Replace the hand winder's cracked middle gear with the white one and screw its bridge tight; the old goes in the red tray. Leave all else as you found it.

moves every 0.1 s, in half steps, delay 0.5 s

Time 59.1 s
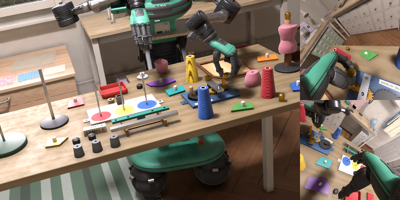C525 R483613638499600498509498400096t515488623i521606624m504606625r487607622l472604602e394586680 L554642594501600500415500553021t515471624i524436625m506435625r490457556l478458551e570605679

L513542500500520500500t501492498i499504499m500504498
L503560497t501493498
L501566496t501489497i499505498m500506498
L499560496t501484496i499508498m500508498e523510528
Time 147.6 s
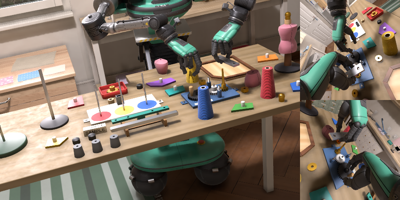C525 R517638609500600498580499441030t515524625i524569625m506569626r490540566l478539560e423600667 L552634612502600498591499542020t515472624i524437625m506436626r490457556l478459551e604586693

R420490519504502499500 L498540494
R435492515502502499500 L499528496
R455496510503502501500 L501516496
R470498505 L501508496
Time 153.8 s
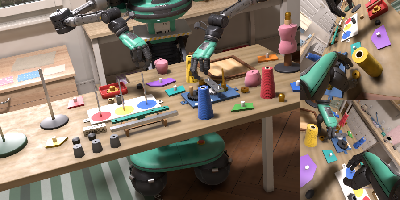C525 R475629621500600500577500436030t515524625i524569625m506569626r490540566l478539560e388595688 L534654631499600500576501564038t515480624i524427626m507427625r490460566l478461559e609591700

L497524497
L497518497
hold
hold
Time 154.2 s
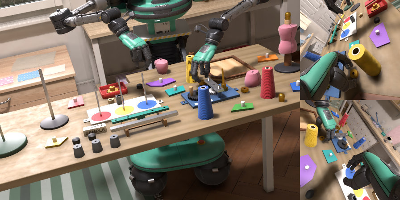C525 R475629621500600500577500436030t515524625i524569625m506569626r490540566l478539560e388595688 L534658632499600500576501564038t515480624i524427626m507427625r490460566l478461559e609592700

hold
Lt500496500i500506500m500504500
hold
Lt500496500i500506500m500504500
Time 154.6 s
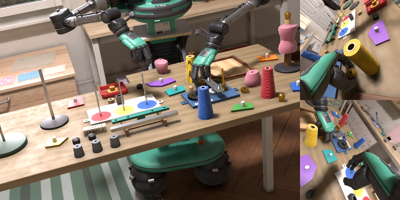C525 R475629621500600500577500436030t515524625i524569625m506569626r490540566l478539560e388595688 L534662632500600500577500564038t515480624i524427626m507427625r490460566l478461559e609594700

Lt500496500i500505500m500504500
Li500503500m500504500
Lt499497500m500504500
Lt499499500m500499500
Lt501489497i499507498m500504498r500500499l501500499
Lt502478493i498512496m499510496r500500497l501500497
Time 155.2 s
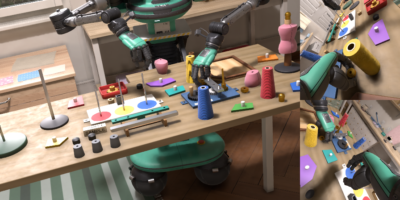C525 R475629621500600500577500436030t515524625i524569625m506569626r490540566l478539560e388595688 L534662632500600500577501564030t515476624i524432626m506431625r490460566l478461559e609594700

Lt504470489i498516494m499514494
L499498496t503472490r500500497
L499488498i498516495m500514495r500500497l500500498
L497478499l500500498
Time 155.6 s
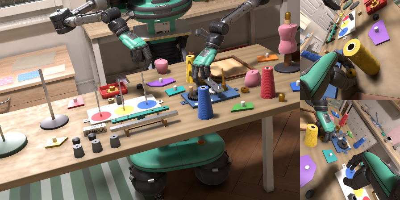C525 R475629621500600500577500436030t515524625i524569625m506569626r490540566l478539560e388595688 L534662632500600500577501564025t515475624i524435626m507434625r490460566l478461559e609594700

L497474497t503475491i498513496m499512496r500500497l500499498
L499476496t503480494i498510497m499509497r500500497l501499498
L499482496t502486496i499507498m499506498l500499498
L497490497t502490497i499505498m500504498r500499497l500499498
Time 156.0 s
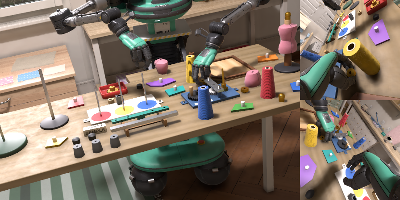C525 R475629621500600500577500436030t515524625i524569625m506569626r490540566l478539560e388595688 L534662632500600500577500564020t515471624i524437625m506435624r490460563l479460557e609594700

Lt502493499i499504499m500503499l500500498
Lt501495499i499503499m500502499l500499498
Lt501493499i499504499m500503499r500498499l500499500
Lt501489497i499506498m500505498
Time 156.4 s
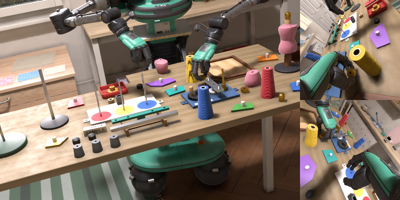C525 R475629621500600500577500436030t515524625i524569625m506569626r490540566l478539560e388595688 L534656632500600500576501564020t515472624i524438625m506435625r490460560l479460554e609592701

L499496496t501488497i499507498
L499480498l500500499
L499458498t502485496i499508498m500506498e526474529
L497436497t502484495m500507497
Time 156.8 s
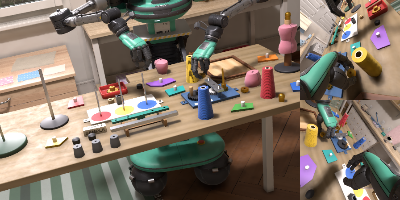C525 R475629621500600500577500436030t515524625i524569625m506569626r490540566l478539560e388595688 L534654632499600500576501564022t515473624i524436625m506435625r490459557l478459551e609591701

L498426494502494499500t502483495i499509497m500508497
L499430492502482499500t502485496r499500499
L500446487502466499500
L502468482500448500500
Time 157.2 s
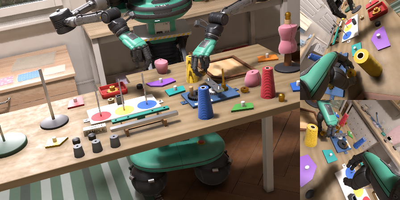C525 R475629621500600500577500436030t515524625i524569625m506569626r490540566l478539560e388595688 L534651632499600500576501565022t515473624i524437625m506435625r490457557l478458551e610591701

L503486478500438500500t501486496i498508498m500507498
L502496476502436499500i498507498m500506498e508488510
L502502476502434499500t501487496e503490503
L502504476500434500500t502488497i499507498e500494500
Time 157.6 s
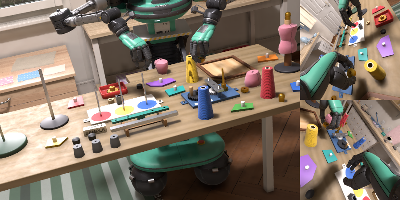C525 R475629621500600500577500436030t515524625i524569625m506569626r490540566l478539560e388595688 L534635631499600500570500571021t515472624i524437625m506435625r490457556l478458551e611585701

L502504476500434500500t502489497m500505498
L502502476500434500500t502488497m500506498
L502504476502434499500t501487497
L502504476502434499500
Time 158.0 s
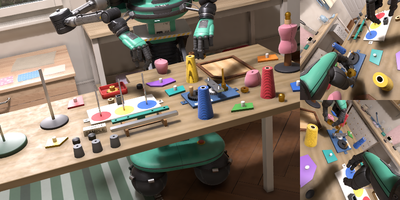C525 R475629621500600500577500436030t515524625i524569625m506569626r490540566l478539560e388595688 L535632627499600500532500595021t515472624i524437625m506435625r489457556l478458551e609582699

L502504476502434499500e479496482
L502504476501434497500e477494483
L502502476501434497500t501489497m499505498e475498484
L502504476502434499500i499506498e476502486
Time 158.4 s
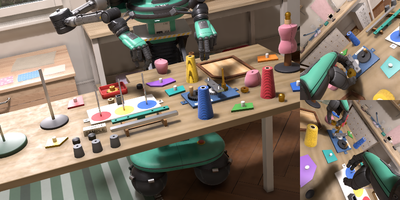C525 R475629621500600500577500436030t515524625i524569625m506569626r490540566l478539560e388595688 L536632623499600500483500599021t516473624i524437625m507435625r489457556l478458551e602582692

L502506476500434500500t501490498i499506499
L502504476502436499500e474494488
L500512477502442499500t502487497i499507498e478482491
L499528481502454499500t501489497i499506498e488484496
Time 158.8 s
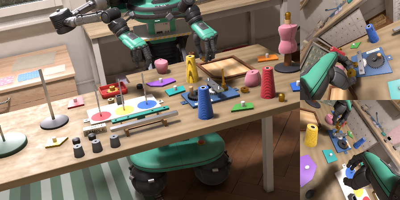C525 R475629621500600500577500436030t515524625i524569625m506569626r490540566l478539560e388595688 L537632619499600500438500579021t515473624i524437625m507435625r489457556l478458551e591582683

L499546485500470500500t501492498i499505498m500503499e502492499
L498554490500486500500t501493499i499504499r500500501l501500501e517494505
L498552494t501494499e526500507
L498538494t501491498
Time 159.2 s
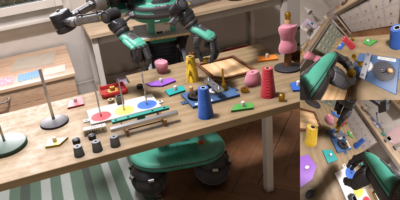C525 R475629621500600500577500436030t515524625i524569625m506569626r490540566l478539560e388595688 L538632615499600500409499540022t515473624i524437626m506435625r489457556l478458551e579582677

L498524494t501492498
Lt501493499m501502500
Lt501494499i499504499r500500501l500501501
hold
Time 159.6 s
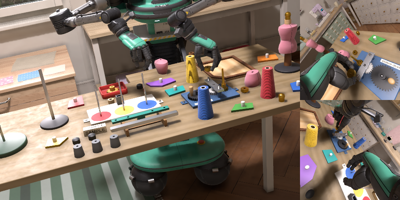C525 R475629621500600500577500436030t515524625i524569625m506569626r490540566l478539560e388595688 L539641613499600500402499522022t515473624i524437626m506435625r489457556l478458551e571581674

Lt501495499i500503499m500502499r500501502l501501502
L496506495t500497499i500502499r500501503l501501502
L494510496m500501499l501501503
L496514495r500501503
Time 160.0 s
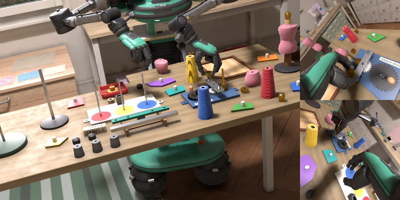C525 R475629621500600500577500436030t515524625i524569625m506569626r490540566l478539560e388595688 L539645613499600500403499523022t515473625i524437626m506435625r490457557l478458552e570582674

L498516494t501493499i499503500m500502500
L498516494t501488498i499506499m499505499r501500500
L496516495t502482495i499509497m499508497r500499498l500499498
L496514495t502485496i499509497r500500497
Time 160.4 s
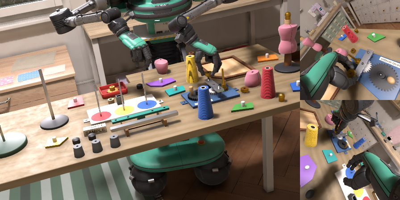C525 R475629621500600500577500436030t515524625i524569625m506569626r490540566l478539560e388595688 L539646613499600500403499523023t515474625i524437625m507435625r490458560l479460554e570582674

Lt501489497i499506498m500505498r500500497l500499498
Lt500492498i499504499m500503499r500499497l500499498
L498508494t500494498i499503499m500502499
Lt500495499m500501500r500499499
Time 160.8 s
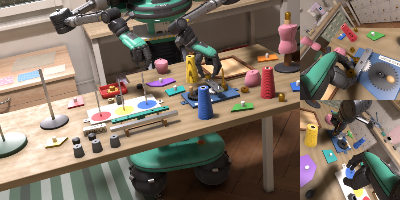C525 R475629621500600500577500436030t515524625i524569625m506569626r490540566l478539560e388595688 L538648613499600500403499523021t516473625i524437626m506435625r490459561l479460555e570584674

L497508497500510500500r500500501l501501501
L495506498500528500500t501490498i499505499m500503499
L496506499500556500500t501485496i499507498m500506498
L497506499500588500500t500485496i499509498m500507498r500500499l500499499e606472538
L497506499500606500500t500487497i499508498r499499498
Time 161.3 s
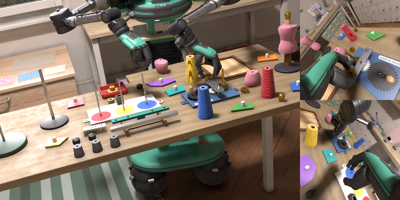C525 R475629621500600500577500436030t515524625i524569625m506569626r490540566l478539560e388595688 L538649613499600500403499523022t516473624i524437625m506436625r490458557l478459552e569584674

L498506501500612500500t500488497m500505498l500499498e621476562
L498506501500614500500t499490497i498506498m500504498
L497506499500614500500t499493498i499505499m500503499r500500499e603488573
L497504499499606503500t499495499i499504499m500502500
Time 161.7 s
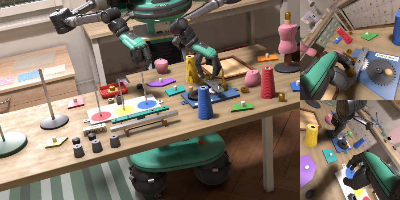C525 R475629621500600500577500436030t515524625i524569625m506569626r490540566l478539560e388595688 L538649613499600500410499543021t516472624i524437626m506435625r490458558l479459553e575583676

L498504501499592503500t499493498m500504499r500500501l500501501e566482557
L500506500501584502500t500490498i499507498m500506498r500500501l500500501
L499506498500578500500t500491498i499507498m500506498
L499504496498574501500r500500499l500499499
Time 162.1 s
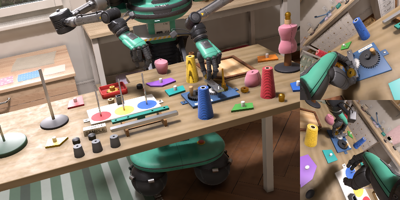C525 R475629621500600500577500436030t515524625i524569625m506569626r490540566l478539560e388595688 L538649613500600500468500595021t516472624i524437626m506435625r490457557l478458551e593579684

L501504496498570501500
L501504496500574500500t501492499i499505499m500504499e516548515
L500502494500582500500t501493499e505570509
L500502494499590503500i499504499m500503499l501501501
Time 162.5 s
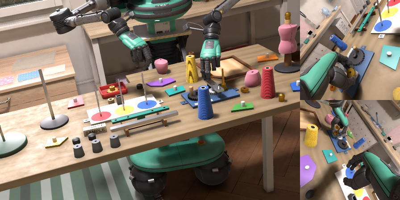C525 R475629621500600500577500436030t515524625i524569625m506569626r490540566l478539560e388595688 L538649614500600501537499593022t515472624i524436626m507434625r490457557l478459552e601576691

L502504493499598503500t499495499i499503499m500502499r500500501
L499504492498606501500t499496499r500501502l501501502
L498504490498606501500t498497499m500502499r500501503l501501503
L498506484497602499500t498498499i500503499r500501503
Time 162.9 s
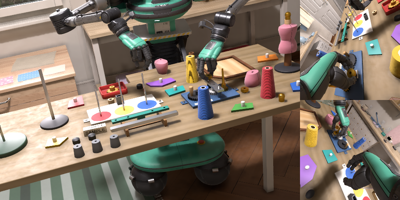C525 R475629621500600500577500436030t515524625i524569625m506569626r490540566l478539560e388595688 L538649614501600500579499561022t516473624i524437626m507435625r490457556l478458551e601582690

L498506484497574499500m500501499r500501503l501501503
L497504486499534498500t498496499i499505499m500502499
Lt499490498i499506498m500503499l500500501
Lt500485497i498508498m499505499r500499498l500499499
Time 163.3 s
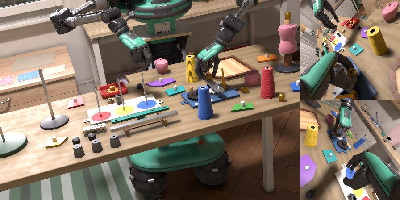C525 R475629621500600500577500436030t515524625i524569625m506569626r490540566l478539560e388595688 L538649614499600500600501494022t517473625i524436626m507435625r490458557l478459552e588592682

Lt501487497l500500498
Lt501489497r500499497l501499498
Lt501492498i499507498m500503499r500499497l500499498
L499506485t501495498i499506498m500502499l500499498
